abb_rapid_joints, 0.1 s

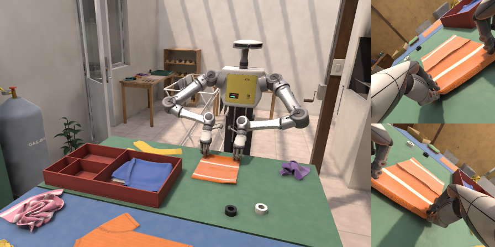R joints 44 50 -78 124 11 -79 91, 555 -147 837, 5 0 -100, 100 0 5, 0, tips 17 42 135, 26 56 136, 7 56 135, -11 51 131. L joints 59 38 -93 119 16 -84 106, 555 43 835, 5 0 -100, -100 0 -5, 0, tips 17 -39 135, 26 -54 136, 8 -55 135, -11 -51 131. Torso joints 749. Base. Camera 2061 149 1595, -90 -26 -34, -29 96 2
T_ROB_R: MoveAbsJ [43.9,50.2,-78.1,123.7,11.4,-78.5,91.2], vmax, fine, tool0;
T_ROB_R: g_MoveTo 0.0;
T_ROB_R: Set_thumb [17.0,41.5,135.0];
T_ROB_R: Set_index [26.3,55.6,136.2];
T_ROB_R: Set_middle [6.7,55.6,135.3];
T_ROB_R: Set_ring [-11.3,51.3,131.2];
T_ROB_L: MoveAbsJ [59.4,37.7,-92.8,118.7,16.1,-83.9,106.3], vmax, fine, tool0;
T_ROB_L: g_MoveTo 0.0;
T_ROB_L: Set_thumb [16.6,-39.2,134.9];
T_ROB_L: Set_index [26.1,-54.2,135.7];
T_ROB_L: Set_middle [7.6,-55.0,135.4];
T_ROB_L: Set_ring [-11.3,-51.4,131.4];
Set_torso [749.3];
Set_base [0.0,0.0,0.0];

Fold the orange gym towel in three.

T_ROB_R: MoveAbsJ [45.5,50.7,-76.9,124.4,14.7,-79.3,90.2], vmax, fine, tool0;
T_ROB_R: Set_thumb [22.0,77.3,117.9];
T_ROB_R: Set_index [19.2,33.7,125.9];
T_ROB_R: Set_middle [5.7,45.2,129.6];
T_ROB_R: Set_ring [-11.3,51.8,131.2];
T_ROB_L: MoveAbsJ [61.1,38.3,-91.5,119.4,19.5,-84.3,105.2], vmax, fine, tool0;
T_ROB_L: Set_thumb [21.3,-75.3,117.7];
T_ROB_L: Set_index [19.5,-33.9,125.8];
T_ROB_L: Set_middle [5.9,-44.4,129.8];
T_ROB_L: Set_ring [-11.3,-51.9,131.3];
Set_base [-0.1,0.0,0.0];
